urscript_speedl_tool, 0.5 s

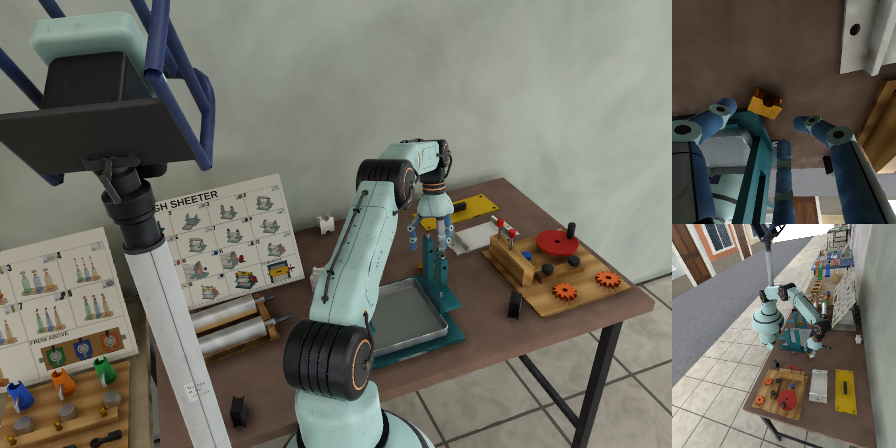R 188 899 1156, 2 95 -32, 92 -14 -36, 56, tips 0 -66 146, 18 11 149, -18 10 149. Base. Camera 978, -5 57 82, 100 10 0

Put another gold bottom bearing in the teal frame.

speedl(in_tool([-0.007, 0.008, 0.017, 0.18, 0.10, -0.04]), a=5)
rq_move(176)
set_thumb([0.000, -0.002, -0.001])
set_index([-0.016, -0.008, -0.004])
set_middle([0.015, -0.009, -0.005])
set_base([0.000, 0.000, 0.000])
